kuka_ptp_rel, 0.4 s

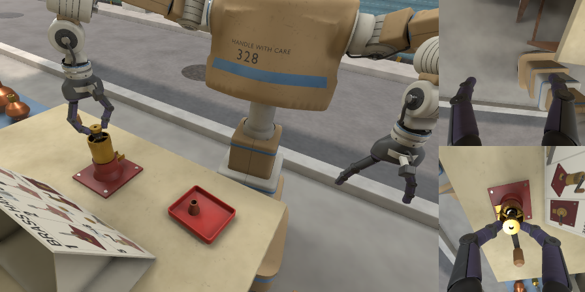R joints 120 45 -125 90 -76 20 155, 422 -391 980, 0 0 -100, 91 -41 0, 29, tips 0 -24 146, 0 22 146. L joints -51 135 44 121 -62 14 -110, 338 330 955, 0 0 -100, 0 -100 0, 126, tips 0 75 146, 0 -74 147. Torso joints 509. Base. Camera 842 93 1368, -76 -23 -61, -33 94 6

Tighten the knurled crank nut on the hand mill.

R: PTP_REL {A1 3.14, A2 -1.68, A3 -6.48, A4 0.84, A5 4.82, A6 2.61, A7 -47.09}
R: GRIP(32.9)
R: SET_thumb({thumb_x 0.0, thumb_y -0.9, thumb_z 0.1})
R: SET_index({index_x 0.0, index_y 1.1, index_z 0.2})
L: PTP_REL {A1 -0.12, A2 -0.01, A3 -0.03, A4 0.01, A5 0.07, A6 -0.13, A7 0.00}
